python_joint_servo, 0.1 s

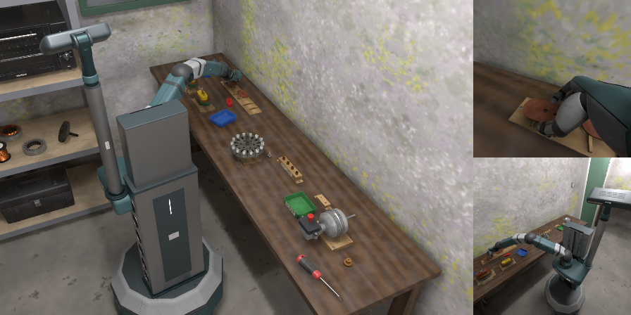R joints 59 55 61 15 48, 501 -672 834, 56 -6 -83, -10 -99 0, 29, tips 15 15 124, 16 75 125, 6 44 67. Torso joints 478. Base. Camera -1374 421 2035, 67 -40 -63, -51 -86 0
arm.servo_j([1.034, 0.968, 1.065, 0.260, 0.846])
arm.gripper.move(0.029)
arm.move_thumb(0.015, 0.015, 0.124)
arm.move_index(0.016, 0.075, 0.125)
arm.move_middle(0.006, 0.044, 0.067)
torso.move(0.478)
base.move(0.000, 0.000, 0.000)

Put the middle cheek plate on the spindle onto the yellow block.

arm.servo_j([1.033, 0.837, 1.236, 0.220, 0.846])
arm.gripper.move(0.015)
arm.move_thumb(0.016, 0.031, 0.122)
arm.move_index(0.017, 0.060, 0.122)
arm.move_middle(0.006, 0.044, 0.064)
